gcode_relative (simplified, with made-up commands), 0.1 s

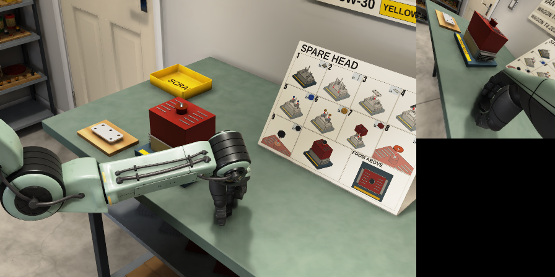R 677 -78 22, 0 0 -100, 69 73 0, 48, tips 20 22 148, 31 89 150, 8 90 150, -13 49 79. Base. Camera 111 -810 785, 49 69 -53, 81 -58 0

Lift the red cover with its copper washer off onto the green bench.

G91 G1 X0.8 Y0.7 Z9.0 A0.0 B0.0 C-0.5 S50.6
M100 (thumb) -0.1 -2.1 0.0
M100 (index) 0.0 3.0 0.0
M100 (middle) 0.0 1.7 0.1
